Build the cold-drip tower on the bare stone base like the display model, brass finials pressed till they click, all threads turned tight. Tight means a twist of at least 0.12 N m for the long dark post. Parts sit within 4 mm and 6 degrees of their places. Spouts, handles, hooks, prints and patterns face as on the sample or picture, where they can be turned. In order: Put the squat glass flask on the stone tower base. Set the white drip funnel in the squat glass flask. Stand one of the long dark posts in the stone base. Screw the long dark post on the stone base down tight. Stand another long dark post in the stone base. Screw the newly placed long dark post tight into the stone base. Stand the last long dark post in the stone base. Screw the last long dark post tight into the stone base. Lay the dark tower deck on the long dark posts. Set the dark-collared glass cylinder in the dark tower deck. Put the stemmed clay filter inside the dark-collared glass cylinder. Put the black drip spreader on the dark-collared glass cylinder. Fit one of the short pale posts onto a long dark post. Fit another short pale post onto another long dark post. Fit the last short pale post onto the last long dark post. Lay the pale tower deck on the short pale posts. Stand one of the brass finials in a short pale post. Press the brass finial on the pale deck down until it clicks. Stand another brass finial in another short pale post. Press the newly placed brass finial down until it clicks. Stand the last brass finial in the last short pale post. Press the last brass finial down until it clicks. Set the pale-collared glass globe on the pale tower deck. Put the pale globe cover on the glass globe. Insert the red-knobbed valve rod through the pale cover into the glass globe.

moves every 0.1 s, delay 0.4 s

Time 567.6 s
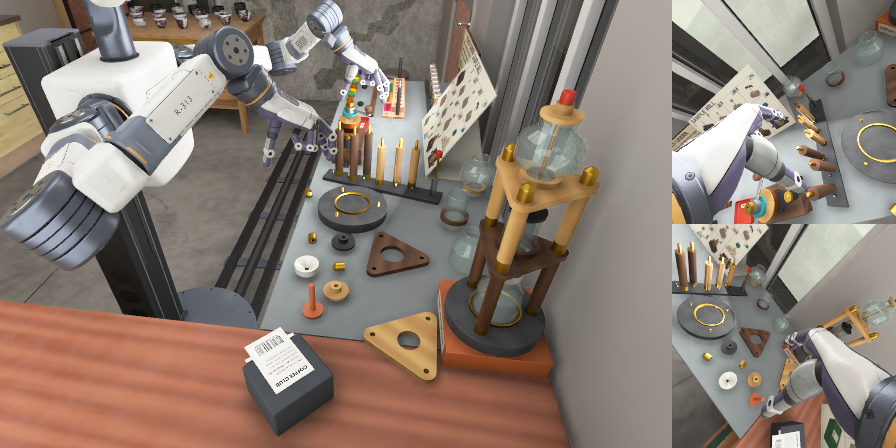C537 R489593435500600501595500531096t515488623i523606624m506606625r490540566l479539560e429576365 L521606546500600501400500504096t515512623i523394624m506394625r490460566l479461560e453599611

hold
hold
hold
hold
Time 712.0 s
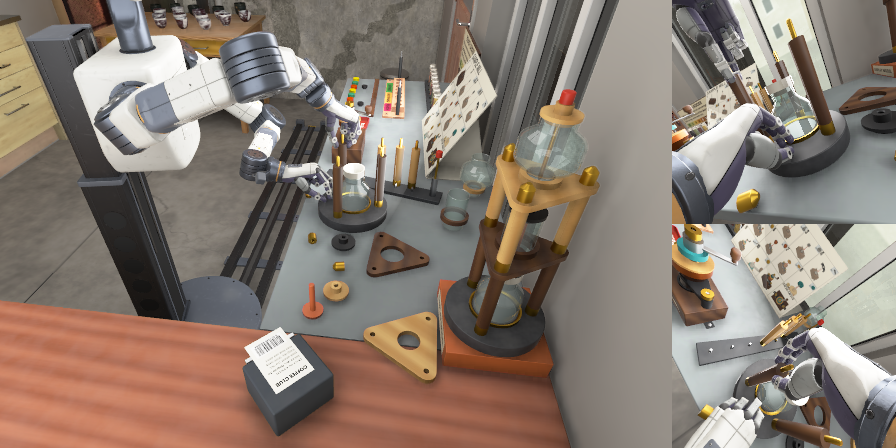C537 R508630513501600500596500530017t515530624i525561625m507563625r490542556l478542551e471553429 L496666500561577483421558480003t516461624i524444626m506444625r490460566l478461560e446648586

R501501498500519501500
R501500498500518501500
R501500498500514501500 Lt496517503
R501501499499510500500t506521493i497490496
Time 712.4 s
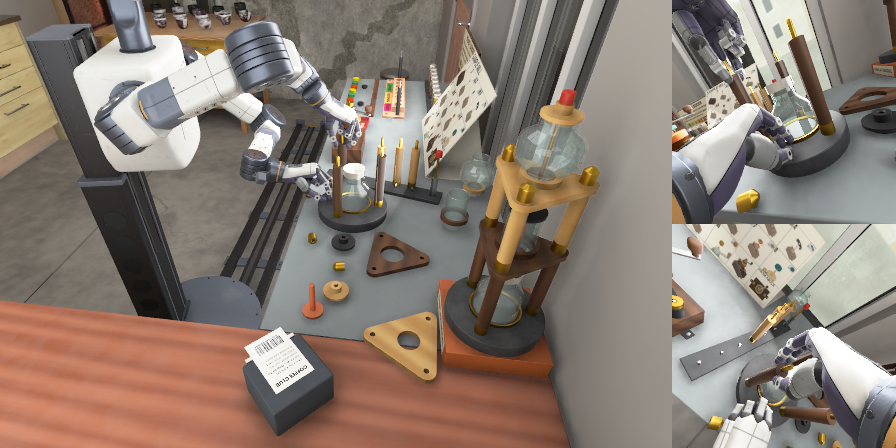C537 R508630513501600500600499504017t513530624i525561625m507563625r490542556l478542551e472551436 L496666500561577483421558480003t516462624i524444626m506444625r490460566l478461560e445648586

R501501498500507500500
R501500498500507500500
R501500499500499500500t509521493
hold
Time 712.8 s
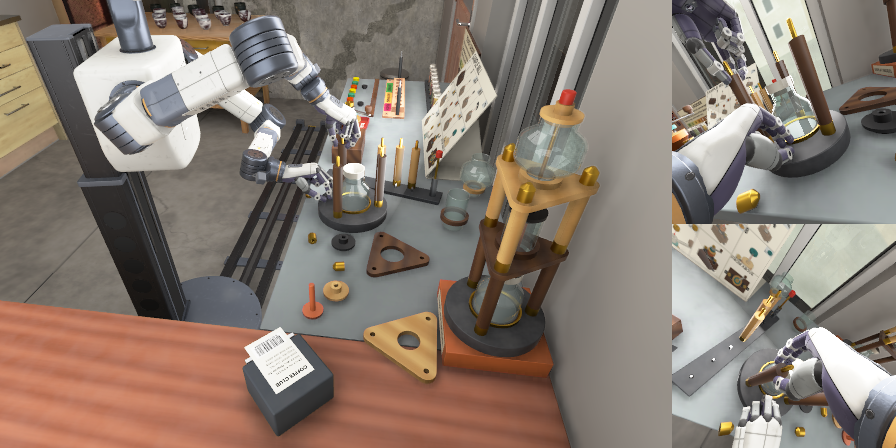C537 R508630514501600500598499482017t513530624i525560625m507563625r490543556l478542551e473551441 L496666500561577483421558480003t516462624i524444626m506444625r490460566l478461560e445648586

hold
hold
hold
Rt507516496i498493498m499491497
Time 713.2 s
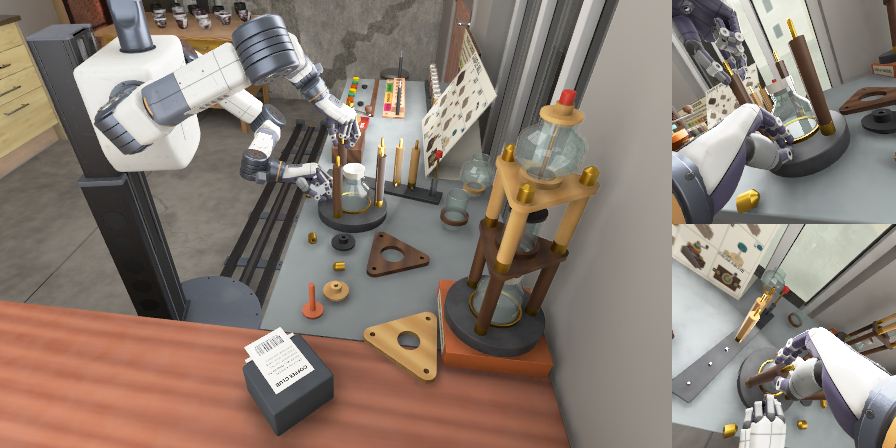C537 R508630514502600499598498480017t513530624i524560625m507563625r490543556l478542551e473551442 L496666500561577483421558480003t515462624i524444626m506444625r490460566l478461560e445648586

Rt502505499i499498499m500497499
Rt500499500i500501500m500501500
Rt500497500i500503500m500503500
Rt500495500i500506500m500505500
R500501500t501493500i500510500m500507500r500498504l500499501
Rt501495500i500508500r500499504l501498505
Rt502498500i500504500r500500505l500498504 Lt497518503
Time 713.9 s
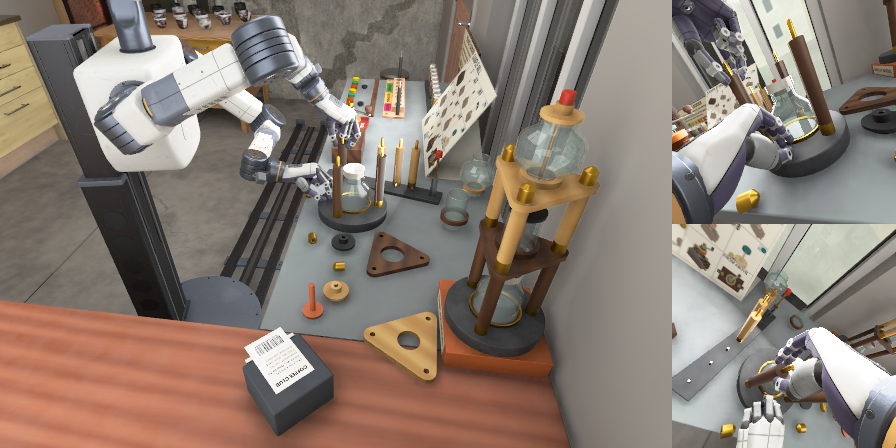C537 R508630513502600499598498480020t513528624i524562625m507564626r490543556l478542551e473551442 L496666500561577483421558480003t515462624i524444626m506444625r490460566l478461560e445648586

Rr500499505l501498506
Rr500499505
R501499500r500498503l501499504
R501493500r500500502
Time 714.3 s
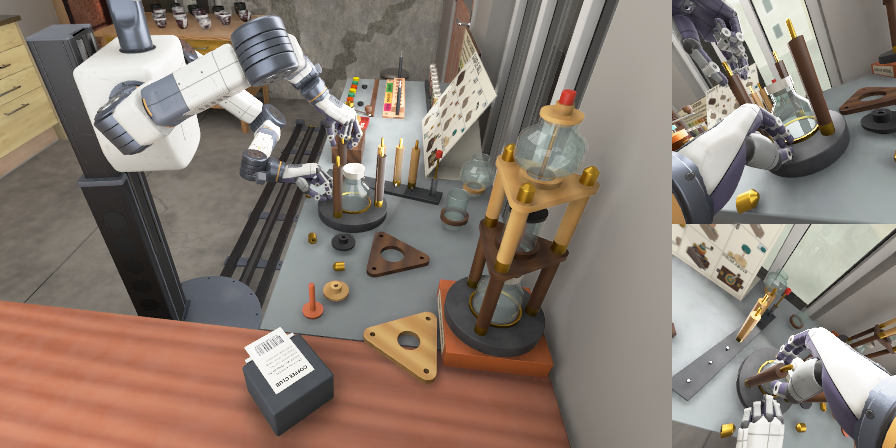C537 R508630513502600499598498480035t514522624i524571625m507571626r490541560l478540554e473551442 L496666499561577483421558480003t515462624i524444626m506444625r490460566l478461560e445648586

R501484500 L499504500
R501473500 L499501500
R501465499500499500500e490483493 L498496499
R503461497500495500500e488483487 L498490499
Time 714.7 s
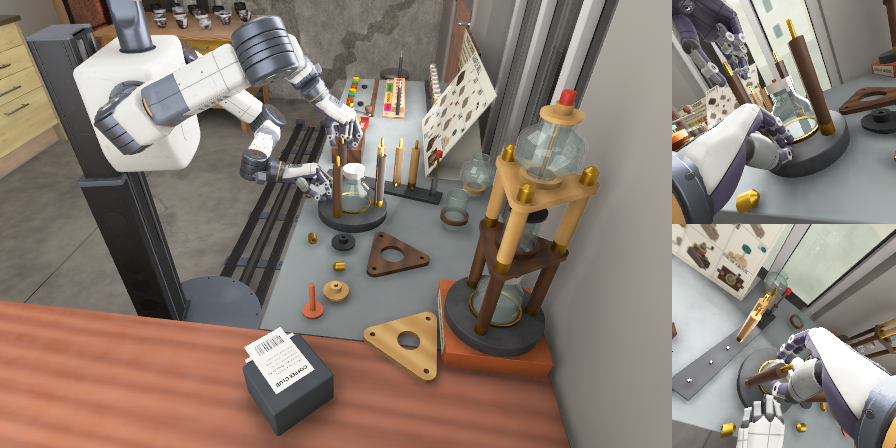C537 R508629513501600499598499480035t515522624i524572625m507572626r490540565l479539559e472551442 L496666499561577483421558480003t515462624i524444626m506444625r490460566l478461560e445648586

R505464492500491500500t500498500i499502500m499502499e488488479 L498484499500501501500t498514502
R512474480500488501500e490497468 L500472500500502502500t499507501
R520485469500486501500i500502500m500502500e491505458 L501460501501504504500t502500499i500493500m500493500
R527499460500485501500e493515452 L502451504502507508500t503505498i500482500m500481500
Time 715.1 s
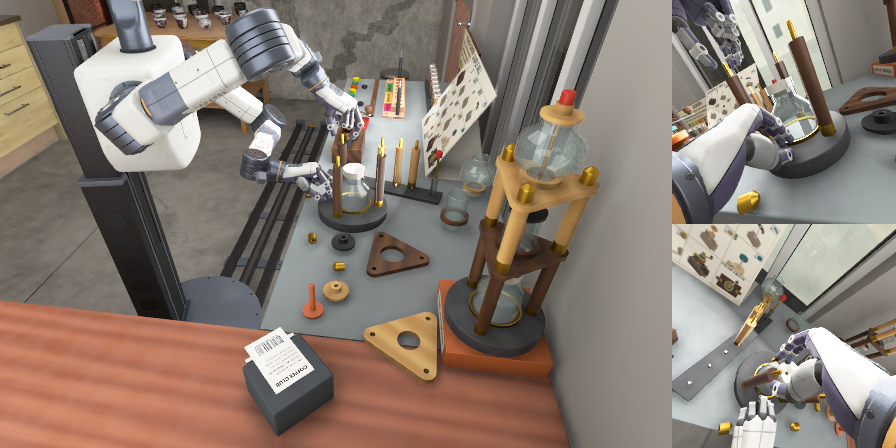C537 R509617513502600500598498483035t515522624i524572625m507572626r490540566l479539560e469545438 L496664499560578483420557480012t513471626i524444626m506444625r490460566l478461560e446647586

R529509455500484500500e493522452 L502447507503510510500t502506498i500481500m500481500
R529518455500485500500e492525455 L501445512504511511500
R529523456501485500500e491527459 L499446518505512510500
R528528458501485500500 L498450526505512510500
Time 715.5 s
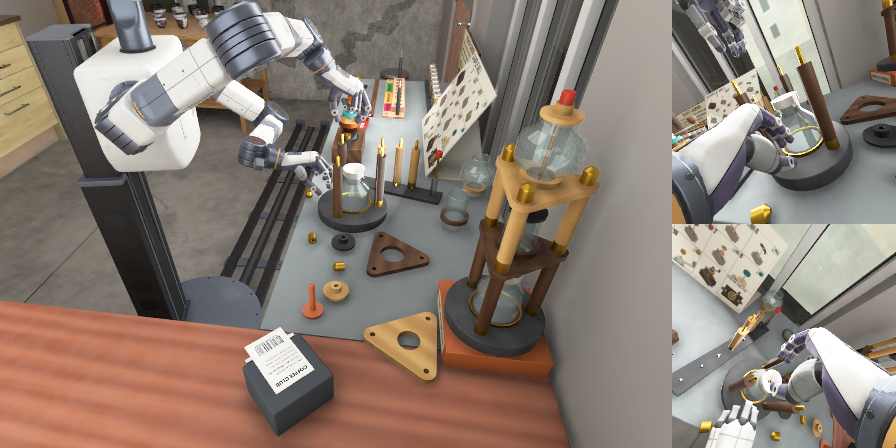C537 R514609504501600500600499498039t515520624i524574625m506574625r490540566l479539560e465547423 L495652500556580481417554484022t513477626i523440626m506440625r490460566l478461560e451642587

R527530459500485500500 L498455533505512510500
R525534461500485500500 L497462540506511510500
R524536463500485500500 L496469545506511510500e489470543
R522538465500485500500 L495478549506511510500
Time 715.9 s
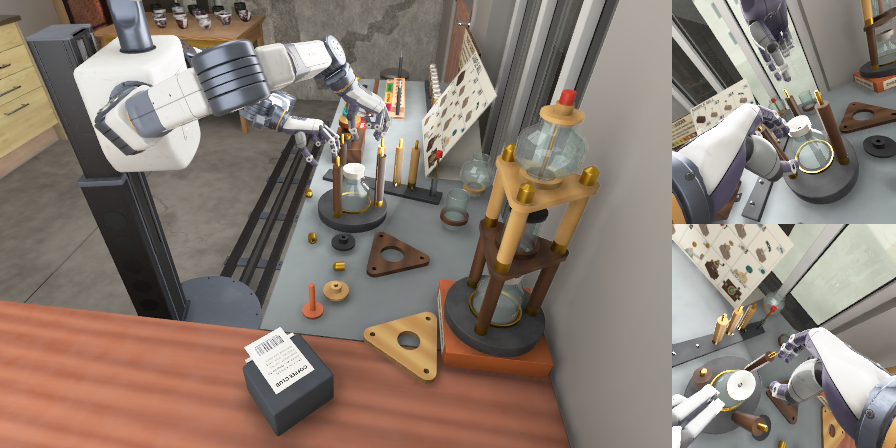C537 R526616486500600501598500520039t515520624i524574625m507574625r490540566l479539560e462557407 L495631505541589479409542500045t515483625i524424626m506423625r490460566l478461560e457628595

R522541466500485500500 L495483553506511509500
R520544470500485499500e501527493 L495490553507511509500
R518547473500485499500 L495493554508511509500
R515549477500484500500 L495494553508511508500
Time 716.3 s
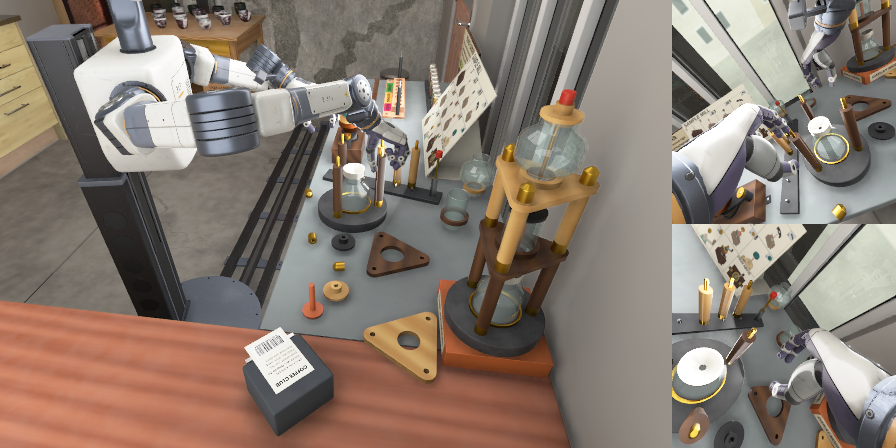C537 R536630471499600501592500540039t515520624i524574625m507574625r490540566l479539560e460569398 L493616522525595481406529518045t515484625i524423626m506423625r490460566l478461560e453617611

R511550481500484500500 L495494551508511508500
R507546488499485499500 L496494545508510507500
R504537494499488499500 L496493535507509506500
R502526498500493500500 L497492524506507504500
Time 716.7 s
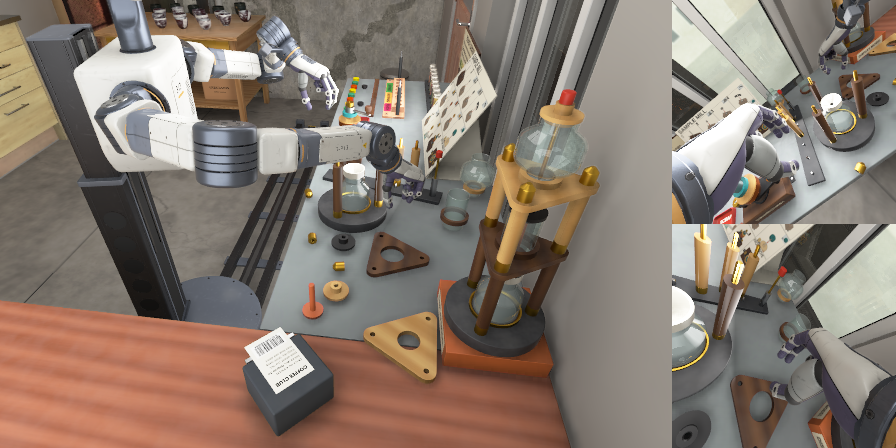C537 R543648459499600501582500558039t515520624i524574625m507574625r490540566l479539560e461582396 L491612544511599488407515534045t515484625i524423626m506423625r490460566l478461560e440610628

R501517499500497500500e504508505 L498494514504505503500
L500497505
R500502500 L500499502501501501500
hold
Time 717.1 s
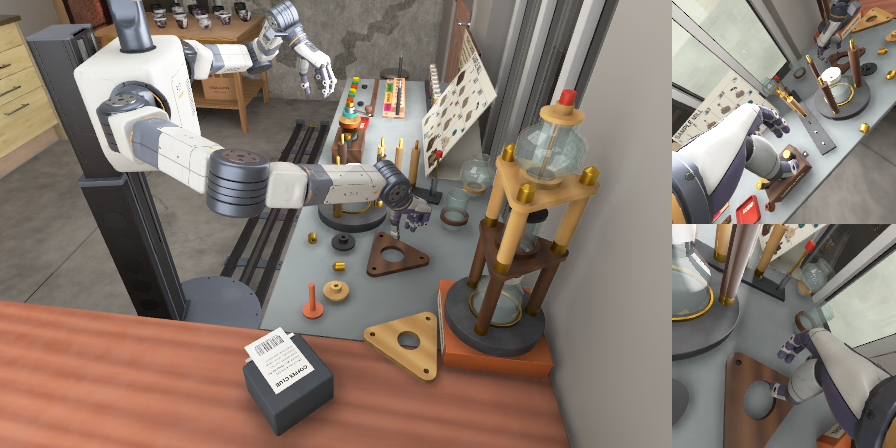C537 R546666454499600500569501572039t515520624i524574625m507574625r490540566l479539560e463594398 L489609562501600498413502548045t515484625i524423626m506423625r490460566l478461560e432606635

hold
hold
hold
hold
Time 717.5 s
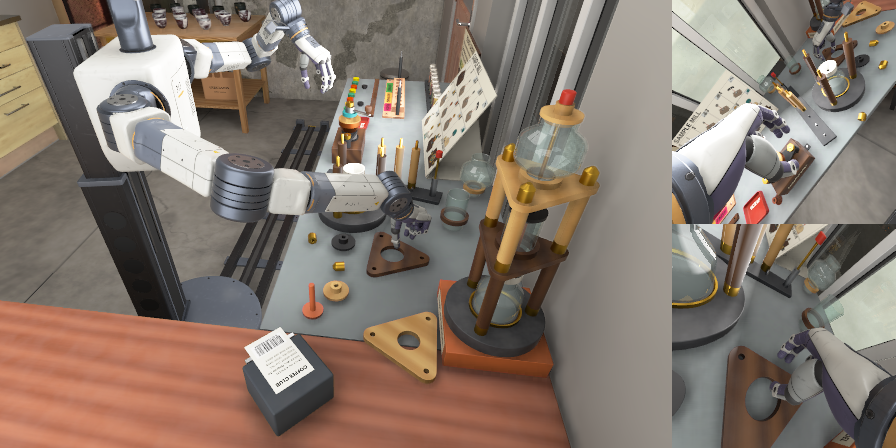C537 R546668454499600500569500573039t515520624i524574625m507574625r490540566l479539560e464594399 L488608563500600500414500551045t515484625i524423626m506423625r490460566l478461560e432605635

R499500501
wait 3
R500505500
R500511500t500505500i500495500m500495500
R500515500
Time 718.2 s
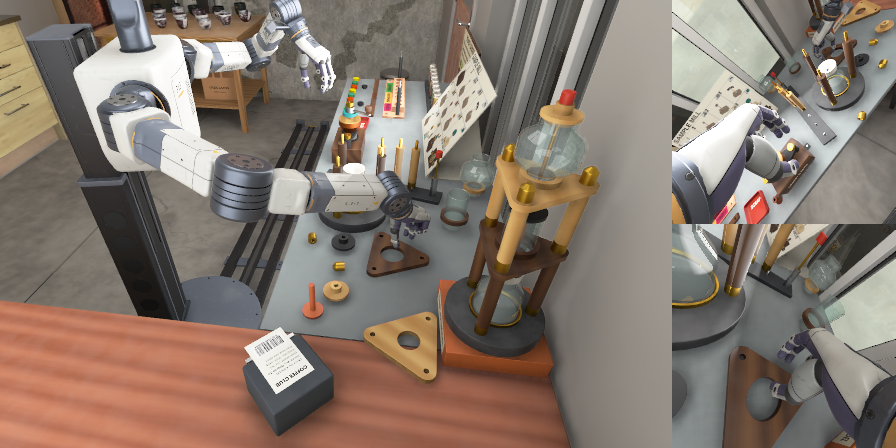C537 R546668455499600500569501573039t515520624i524574625m507574625r490540566l479539560e464594399 L488608563500600500414500551045t515484625i524423626m506423625r490460566l478461560e432605635

R501514500t500505500m500495500
R500509500t500504500i500495500m500495500
Rt500504500m500495500
Rt500504500i500495500m500495500
Rt500504500i500495500m500495500
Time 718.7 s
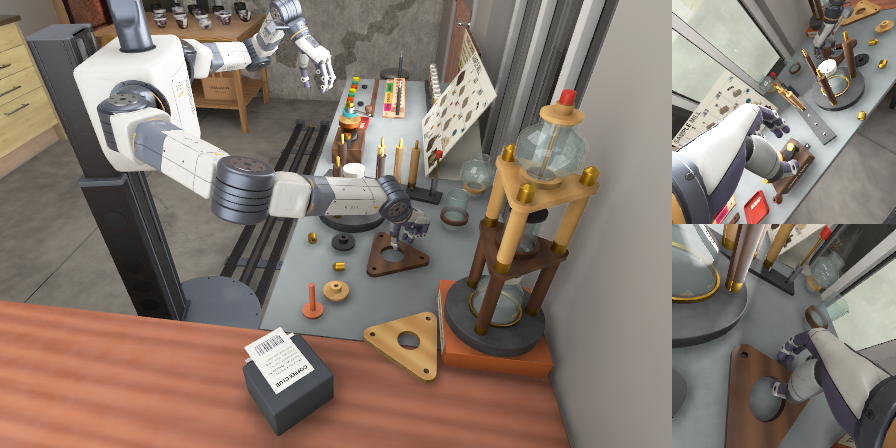C537 R546673455499600500569500573030t515525624i524569625m507569625r490540566l479539560e464596400 L488608563500600500414500551045t515484625i524423626m506423625r490460566l478461560e432605635

Rt500501500i499500500m500499500
Rt500505499i499499500m500498499l500501499
Rt501510497i499497499m499496498r500500497l500500498
Rt501512497i500495499m499495498l501500497
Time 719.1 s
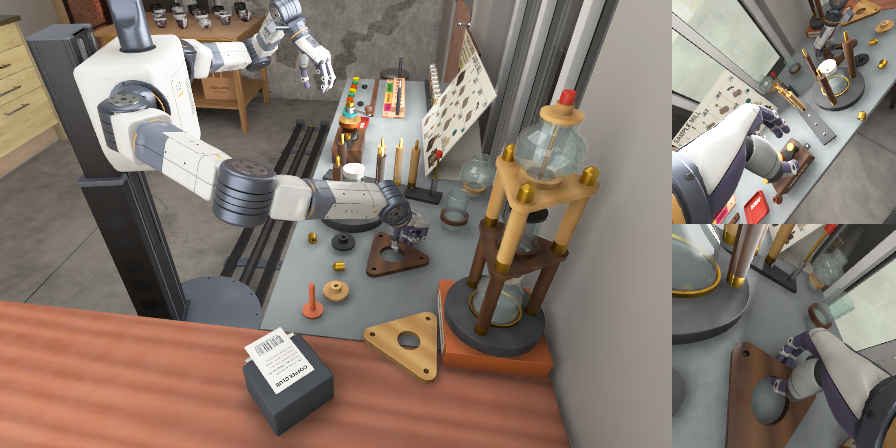C537 R546674455499600500569500573022t515527625i524564626m507564626r490540566l479539560e464597400 L488608563500600500414500551045t515484625i524423626m506423625r490460566l478461560e432605635

Ri500495498r500500497l501500497
R501497500t501512497i499494498m500493498r500500497
R501490500500499500500r500500497l500500497
R500477500r500500497
R499463502500499500500
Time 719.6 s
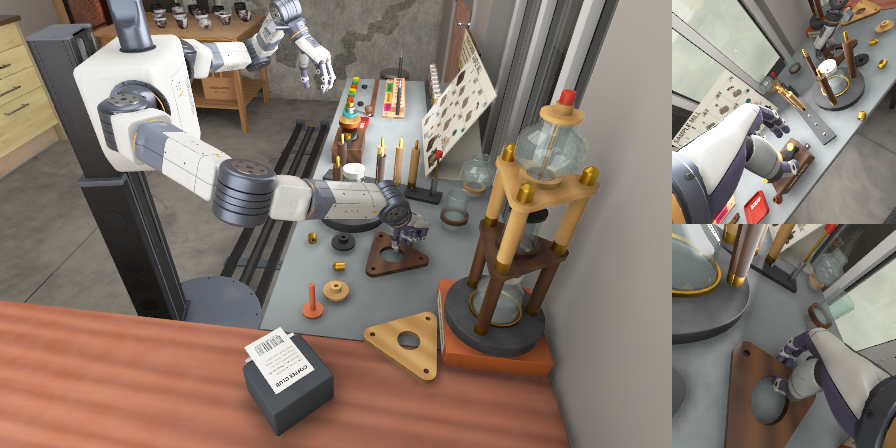C537 R546674455499600500569500573021t515529624i524565626m506565625r490540563l479539557e464597400 L488608563500600500414500551045t515484625i524423626m506423625r490460566l478461560e432605635

R498452504500498500500t500512497m500494498r500501497l500501498e497475493
R497446508e496474495
R494445512500498500500e496474496 L500500500
R492446516500498500500r499501499l500501499e498474499
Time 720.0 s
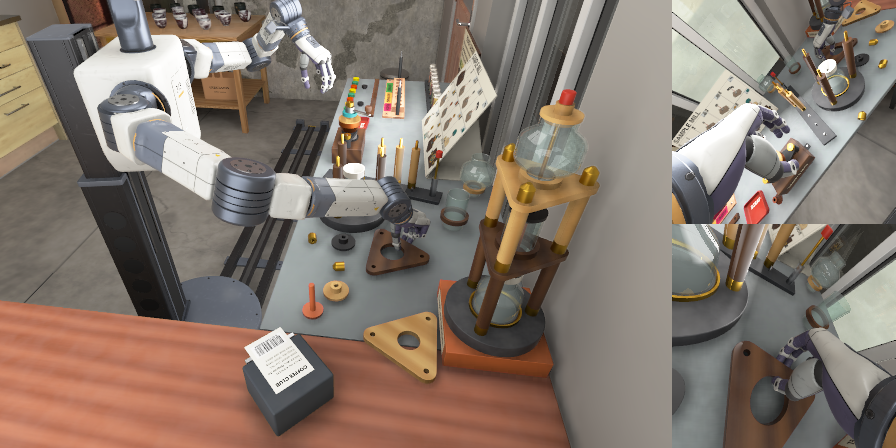C537 R546668454499600500568500573021t515528624i523564625m506564626r490540560l479539554e463593398 L489608563500600500414500551045t515484625i524423626m506423625r490460566l478461560e432605635

R490449520500498500500e497475500
R488451525500498500500e500476504
R486455530500498501500r500501499l500501499e500476506
R484458534500498501500
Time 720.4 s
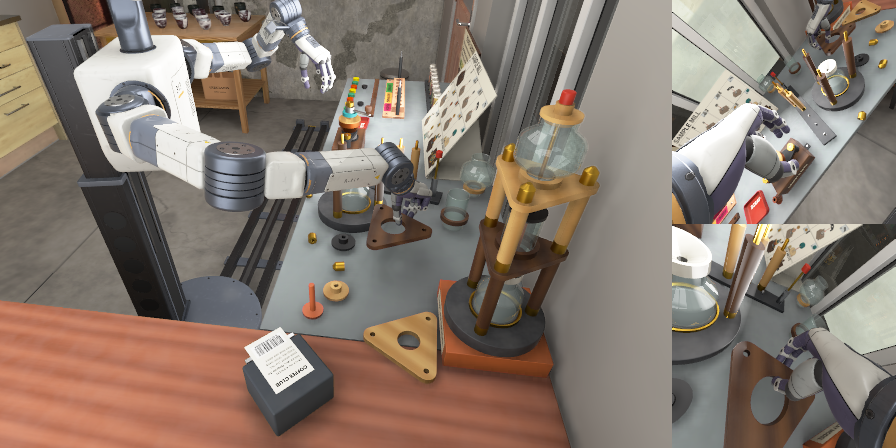C537 R544647458500600500566500575021t515528624i523564625m507564626r491541557l479540552e462583396 L488608563500600500414500551045t515484625i524423626m506423625r490460566l478461560e432605635

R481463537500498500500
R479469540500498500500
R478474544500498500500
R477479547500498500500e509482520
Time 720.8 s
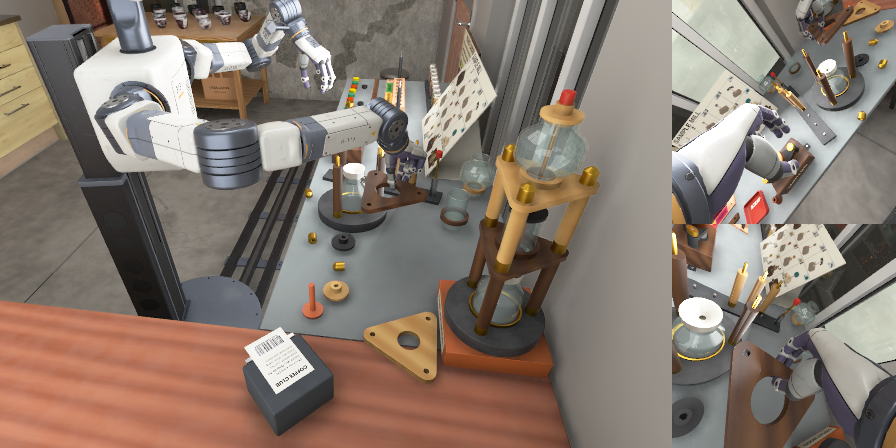C537 R539628469500600500564500577021t515528624i523564625m507564626r490542556l478541551e462573399 L488608563500600500414500551045t515484625i524423626m506423625r490460566l478461560e432605635

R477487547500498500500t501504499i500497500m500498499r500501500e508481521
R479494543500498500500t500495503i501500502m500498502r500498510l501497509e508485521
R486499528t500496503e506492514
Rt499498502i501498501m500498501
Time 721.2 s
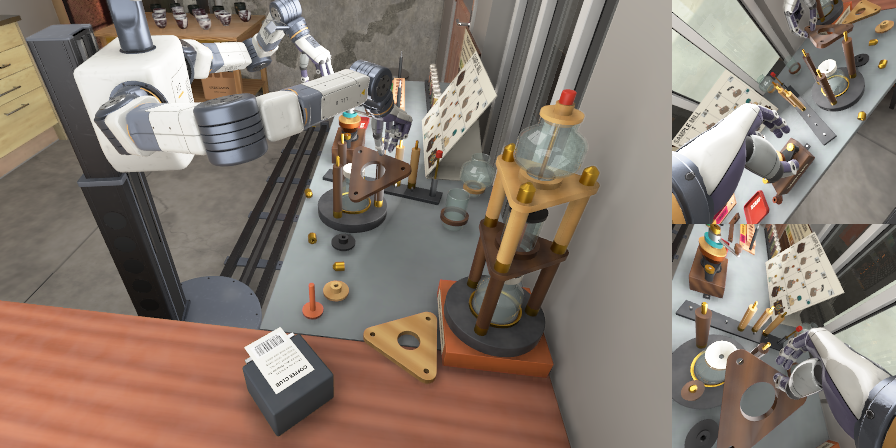C537 R531616485500600500562500579006t515539622i523560624m506559624r490542556l478542551e464566404 L488608563500600500414500551045t515484625i524423626m506423625r490460566l478461560e432605635

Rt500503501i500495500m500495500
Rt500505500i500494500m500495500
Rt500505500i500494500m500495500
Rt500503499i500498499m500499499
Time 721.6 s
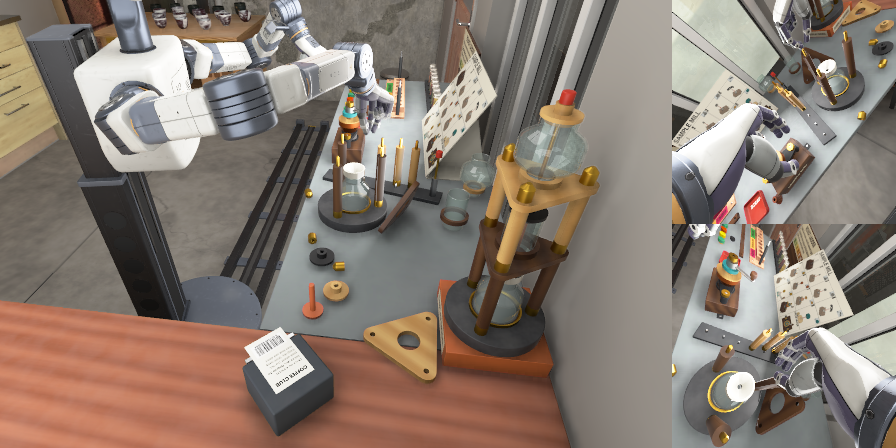C537 R524613500500600500560500580007t515536624i524559626m506557626r490540565l479539559e466562410 L488608563500600500414500551045t515484625i524423626m506423625r490460566l478461560e432605635

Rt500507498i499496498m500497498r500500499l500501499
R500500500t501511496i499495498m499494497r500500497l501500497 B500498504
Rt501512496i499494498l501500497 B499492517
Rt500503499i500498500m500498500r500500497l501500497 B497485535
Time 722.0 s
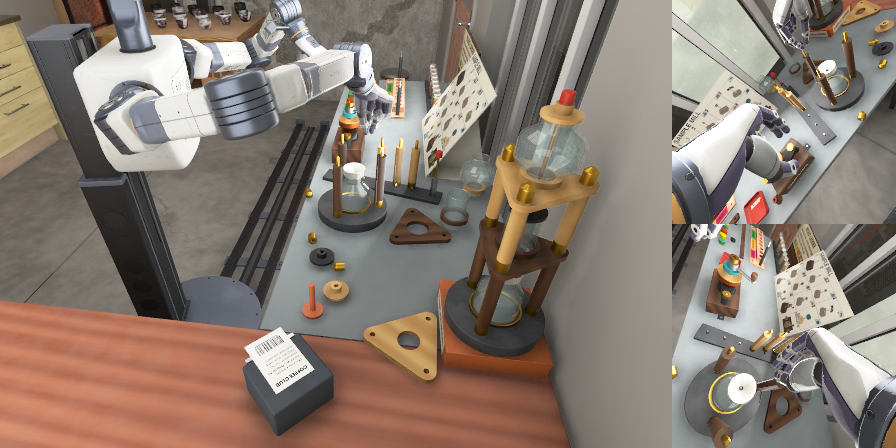C537 R524613499500600500560500580000t515541625i524553626m506552626r490540566l479539560e466562410 L488608563500600500414500551045t515484625i524423626m506423625r490460566l478461560e432605635

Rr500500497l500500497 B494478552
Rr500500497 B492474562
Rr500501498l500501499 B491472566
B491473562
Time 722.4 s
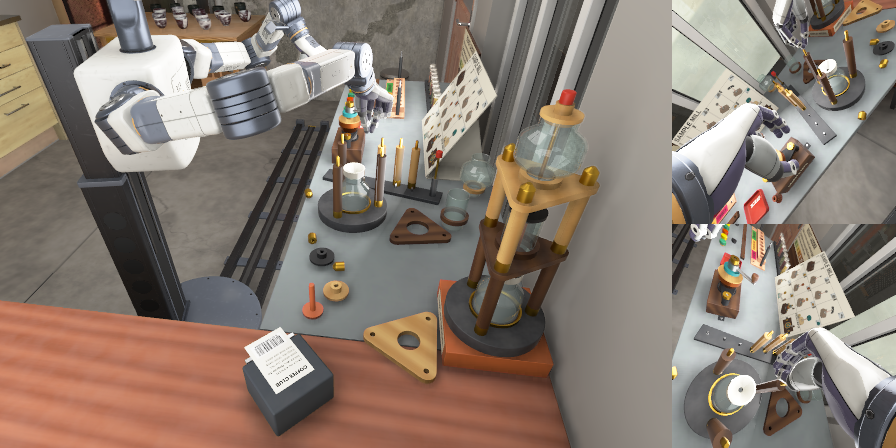C537 R524613502500600500558500582000t515543624i524551625m506550625r490540563l479539557e471562412 L487608565500600500412500548045t515484625i524423626m506423625r490460566l478461560e426605634

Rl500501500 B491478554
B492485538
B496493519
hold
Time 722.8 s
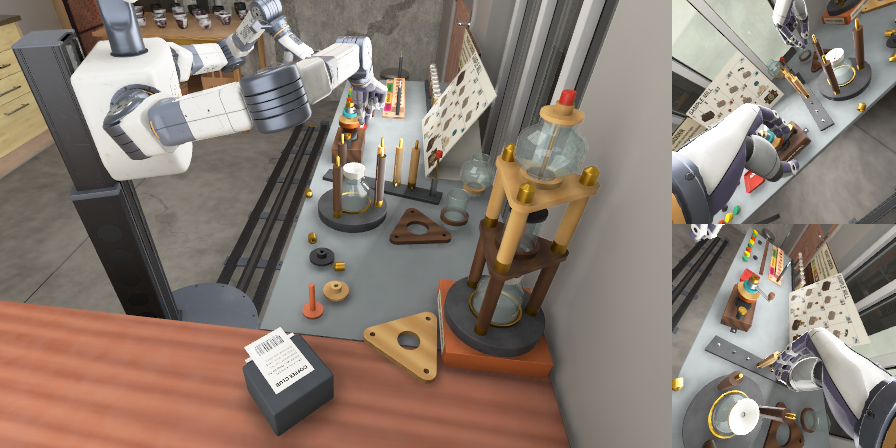C537 R520613517500600500542500591000t515542624i524551625m506551625r490541560l479540555e484562419 L472608572500600500405500532045t515484625i524423626m506423625r490460566l478461560e399605630

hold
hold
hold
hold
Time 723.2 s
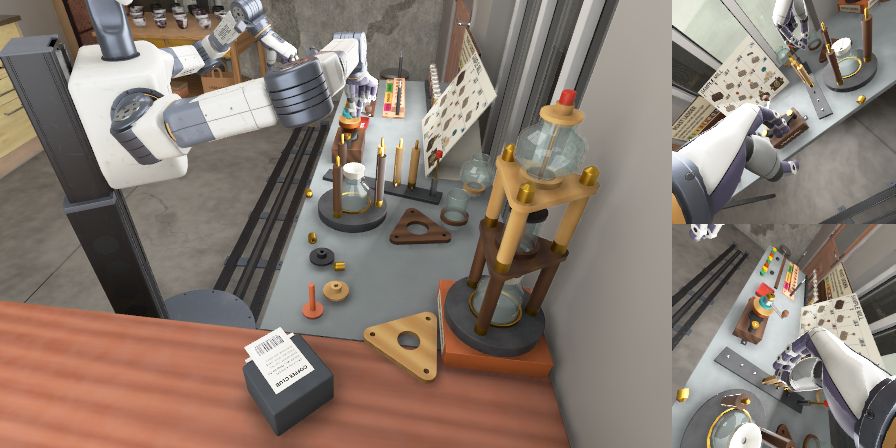C537 R516613525500600500534500594000t515542624i524551625m506551625r490541560l479540555e488562423 L463608575500600500403500522045t515484625i524423626m506423625r490460566l478461560e388605627

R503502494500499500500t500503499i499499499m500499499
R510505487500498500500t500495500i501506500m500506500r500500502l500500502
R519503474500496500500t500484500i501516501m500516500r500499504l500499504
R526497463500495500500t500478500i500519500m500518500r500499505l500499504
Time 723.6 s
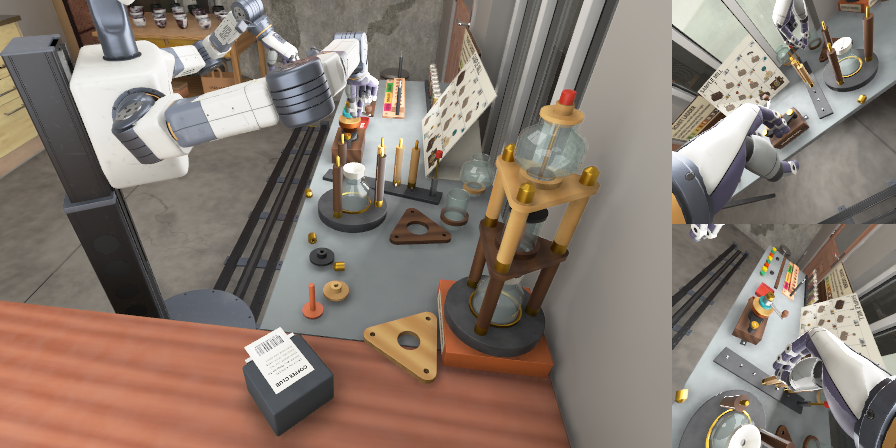C537 R517613525500600500534500594000t515542624i524551625m506551625r490541560l479540555e488562423 L464608575500600500403500523045t515484625i524423626m506423625r490460566l478461560e389605627

R530492455500494500500i499516500m500517500r500499503e494511473
R532488453500494500500r500500502l500500502e493508476
R532487453500495500500t500497500i500504500e494507480
R533489454500495500500e495508484
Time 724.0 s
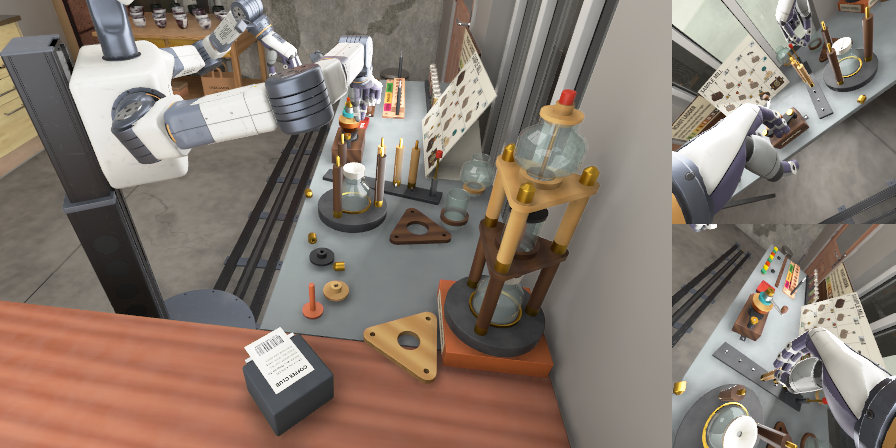C537 R522614518500600500530500595013t515533624i525561626m507561625r490540563l478539557e488566416 L464608575500600500403500523045t515484625i524423626m506423625r490460566l478461560e389605627

R534494452500494500500e497509488
R533500452500494500500l501500500e498509491
R532509453500495500500
R531519455499495500500
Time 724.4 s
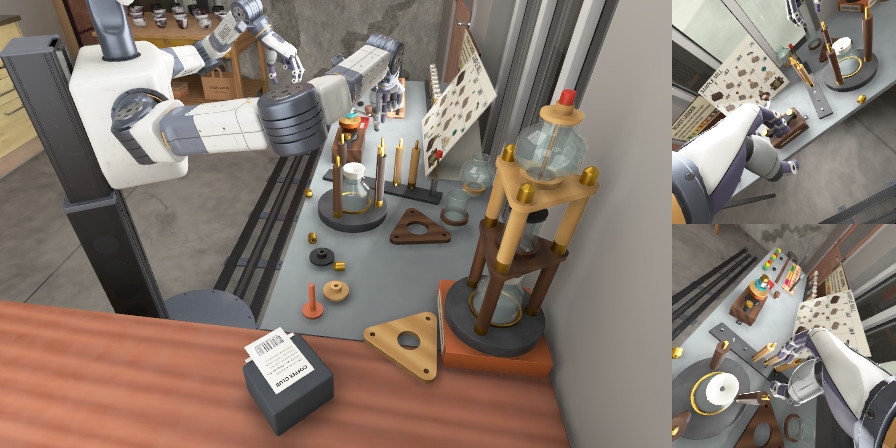C537 R534610499500600500523500597038t515520624i524573625m507574625r490540566l478539560e485570407 L464608575500600500403500523045t515484625i524423626m506423625r490460566l478461560e389605627

R527531461499494500500
R523541468499494500500
R518549475500495500500e503520502
R514553480500495499500
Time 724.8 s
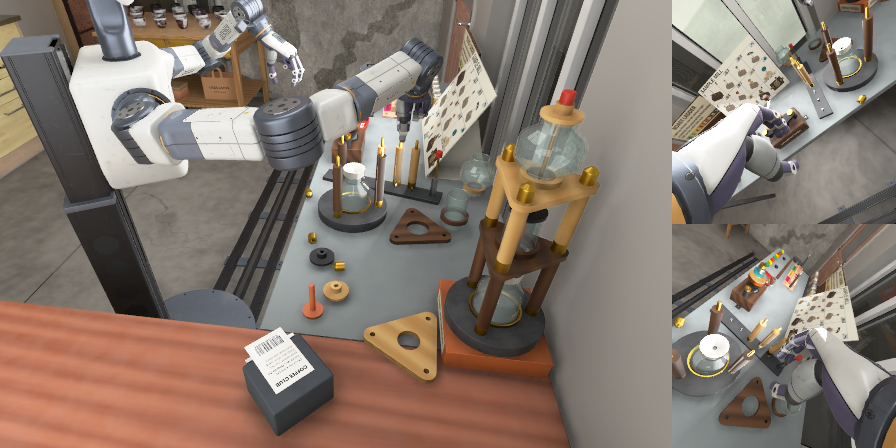C537 R549612478500600501515499599039t515520624i524574625m507574625r490540566l479539560e485575404 L464608575500600500403500523045t515484625i524423626m506423625r490460566l478461560e389605627

R511556485500495499500
R508557490500495500500
R505558493500495500500
R503557495500495500500e505525513
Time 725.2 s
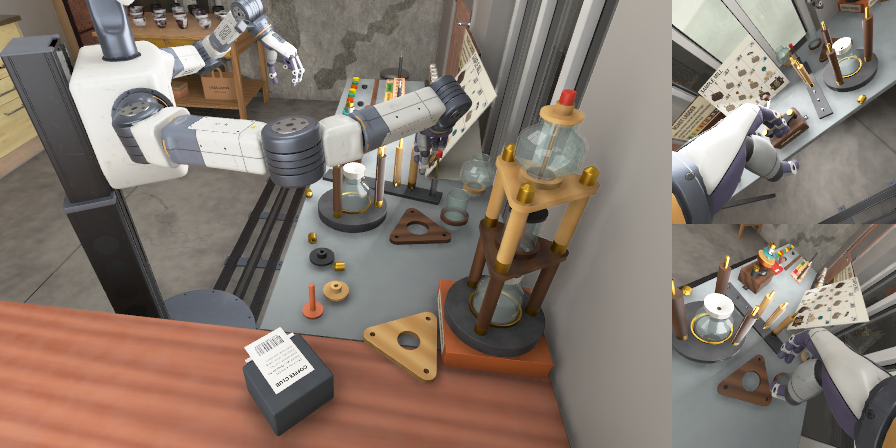C537 R557630467500600501507499600039t515520624i524574625m507574625r490540566l479539560e486583405 L464608575500600500403500523045t515484625i524423626m506423625r490460566l478461560e389605627

R502552497500495499500e504521514
R501542499499496499500
R500530500
R500519500500499500500
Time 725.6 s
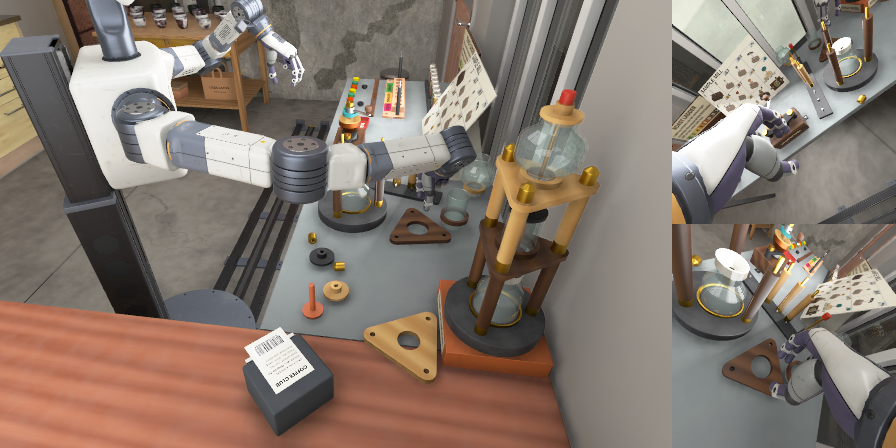C537 R559654463500600501500499600039t515520624i524574625m507574625r490540566l479539560e488594410 L464608575500600500403500523045t515484625i524423626m506423625r490460566l478461560e389605627

R500508500
R500502500
hold
hold
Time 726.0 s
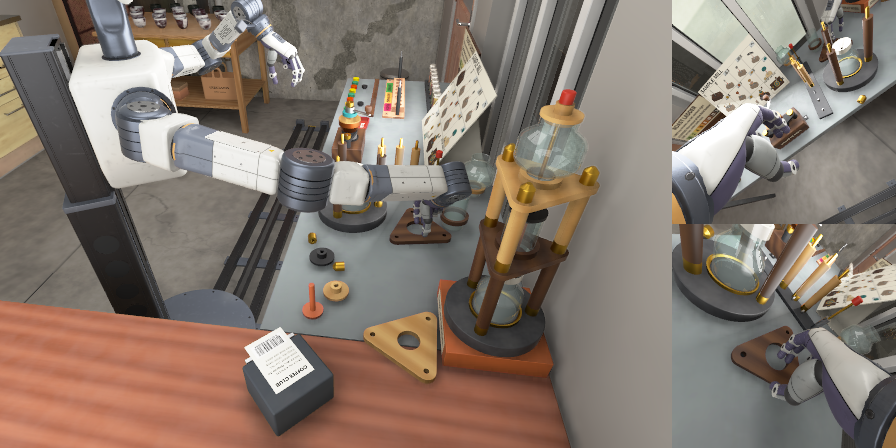C537 R559666463500600500496500600039t515520624i524574625m507574625r490540566l479539560e489601414 L464608575500600500403500523045t515484625i524423626m506423625r490460566l478461560e389605627

R500506500
R500512500t500504500i500495500m500495500
R500516500
R501514501t500504500i500495500m500495500
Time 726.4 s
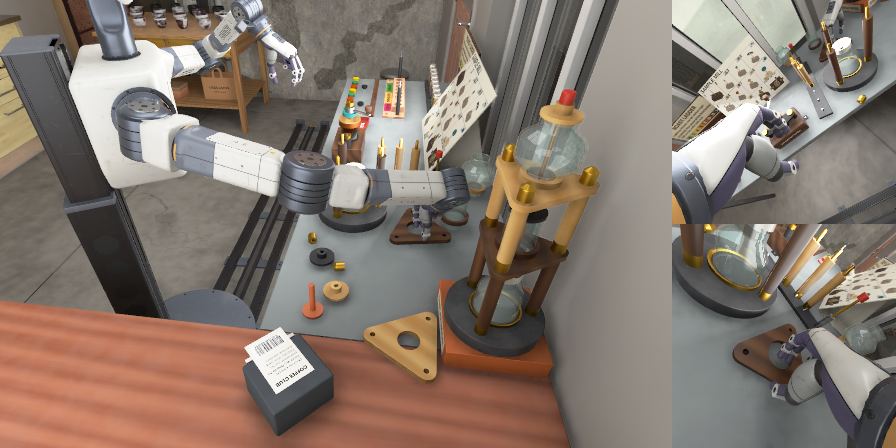C537 R559668463500600501496499600039t515520624i524574625m507574625r490540566l479539560e489601414 L464608575500600500403500523045t515484625i524423626m506423625r490460566l478461560e389605627

R500509500t500503500i500495500m500495500
Rt500503500i500495500m500495500
Rt500503500i500495500m500495500
R500500500t500503500i500494500m500495500
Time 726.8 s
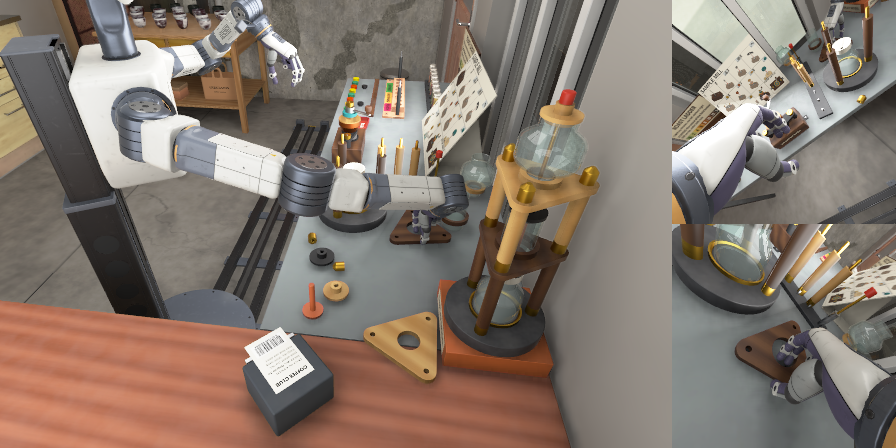C537 R560673463500600500496500600030t515524624i524569625m506569625r490540566l479539560e490604416 L464608575500600500403500523045t515484625i524423626m506423625r490460566l478461560e389605627

Rt500499500i500499500m500495500
Rt500505499i499498499m500498499l500500499
Rt501512497i499496498m499497498r500500497l500500497
Rt501517496i499494498m499496497
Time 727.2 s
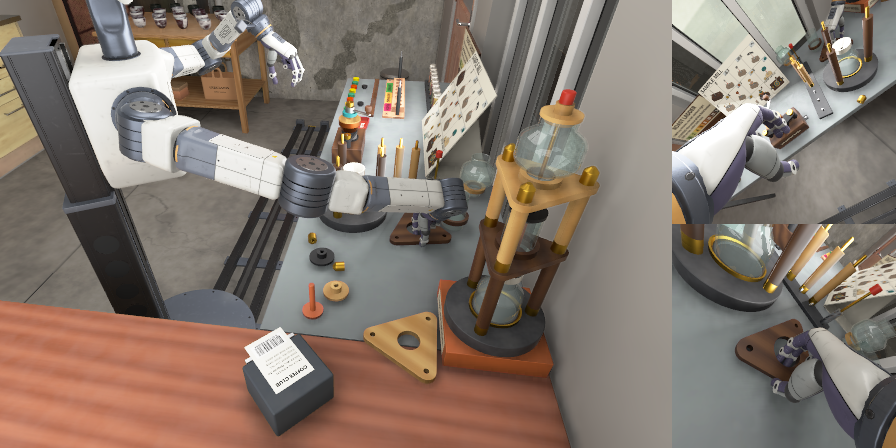C537 R559674463500600501496500600024t515525624i524563626m507563626r490540566l479539560e489604416 L464608575500600500403500523045t515484625i524423626m506423625r490460566l478461560e389605627

Rt501515496r500500497l501500497
R500496500t501514497i499493498m500494498r500500497l501501498 Lt501494499i500503499m500502499
R500489500m500493498l501501498 Lt501487498i500506499m500505499r500500498l500500498
R501477500499502502500r500500497l500500498 Lt501494499i500503499m500502499r499500500l501500500
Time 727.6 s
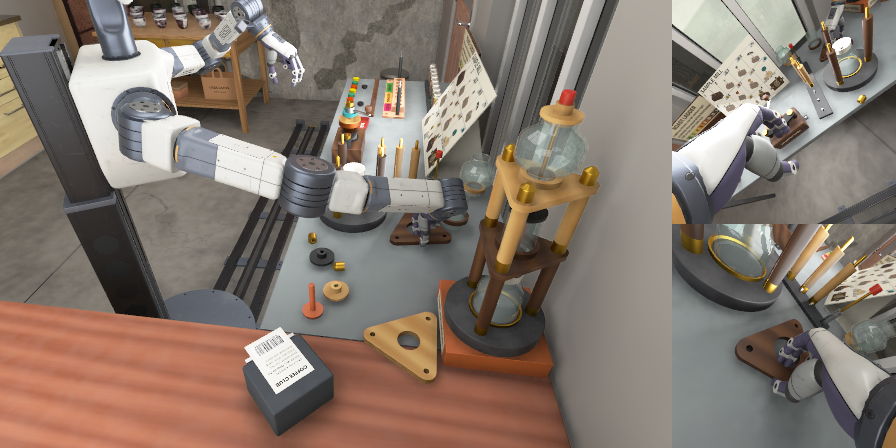C537 R560674463500600500496500600022t515526624i524563625m506563625r490540564l479539557e489604416 L464608575500600500403500523045t515484625i524423626m506423625r490460566l478461560e389605627

R501465501499505507500 Lt501489498i500505499m500505499r500500498l501500498
R500456502498509511500r500500497l500500498 Lt499506501i500498501m500499501r500500501l500500501
R499452504498511514500e504475508 Lm500499501r500500501
R496451505499512515500 L501498499499500499500i500497501
